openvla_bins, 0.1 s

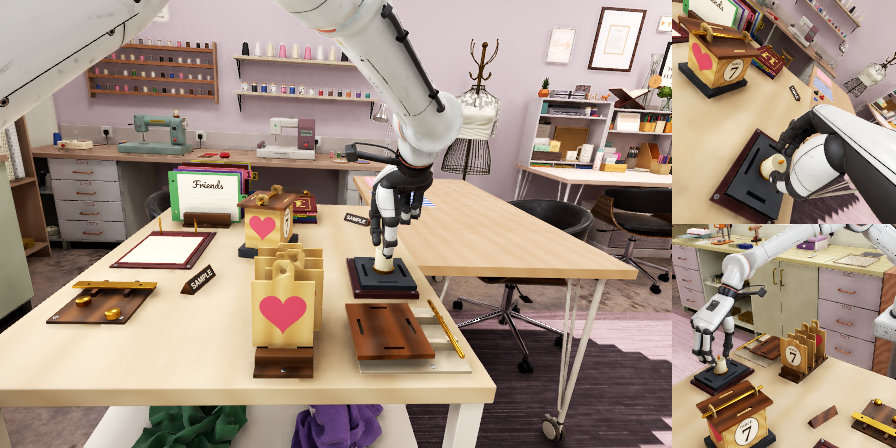R 103 39 778, -3 94 33, -6 -33 94, 38, tips 21 38 177, 34 97 178, 9 97 178, -14 57 93, -30 55 85. Base. Camera 1194, 5 -95 -31

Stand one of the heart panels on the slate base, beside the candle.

126 118 122 128 128 128 31 128 131 128 128 124 128 128 124 128 128 128 128 128 128 128 128 128 128
